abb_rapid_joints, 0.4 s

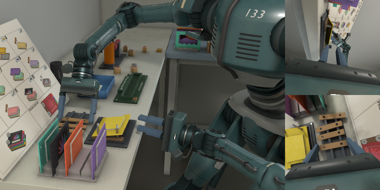R joints 65 68 -82 106 -93 44 -17, 487 -250 24, 36 44 -82, 78 -63 0, 89. L joints 35 28 -97 113 107 43 13, 338 -97 42, 63 -77 7, -8 2 100, 23. Torso joints 343. Base. Camera 753 637 517, -45 -79 -42, -87 48 2
T_ROB_R: MoveAbsJ [64.7,68.1,-82.0,106.0,-93.4,44.3,-17.5], vmax, fine, tool0;
T_ROB_R: g_MoveTo 89.0;
T_ROB_L: MoveAbsJ [34.7,28.4,-96.8,113.3,107.4,42.9,12.5], vmax, fine, tool0;
T_ROB_L: g_MoveTo 23.5;
Set_torso [343.2];
Set_base [0.0,0.0,0.0];

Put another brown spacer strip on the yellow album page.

T_ROB_R: MoveAbsJ [64.6,68.3,-82.0,106.4,-94.0,43.9,-17.2], vmax, fine, tool0;
T_ROB_R: g_MoveTo 86.0;
T_ROB_L: MoveAbsJ [33.7,30.5,-98.9,107.3,80.0,50.7,32.5], vmax, fine, tool0;
Set_base [-0.1,0.0,0.0];
